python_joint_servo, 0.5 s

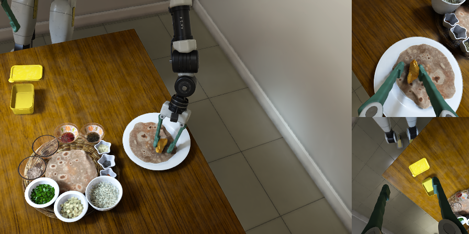R joints 118 -5 -103 111 -75 1 -155, 354 33 246, 0 0 -100, 0 100 0, 124. L joints 75 66 -101 54 -13 20 -99, 561 709 32, 51 -11 -85, -21 -98 0, 38. Torso joints 516. Camera 1305 736 1202, -60 -1 -80, -19 97 13
right.servo_j([2.051, -0.095, -1.795, 1.929, -1.312, 0.022, -2.697])
right.gripper.move(0.124)
left.servo_j([1.313, 1.145, -1.764, 0.935, -0.225, 0.341, -1.725])
left.gripper.move(0.038)
torso.move(0.516)

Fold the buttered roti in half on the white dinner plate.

right.servo_j([2.051, -0.095, -1.796, 1.925, -1.311, 0.023, -2.701])
left.servo_j([1.414, 1.243, -1.757, 1.079, -0.331, 0.291, -1.752])
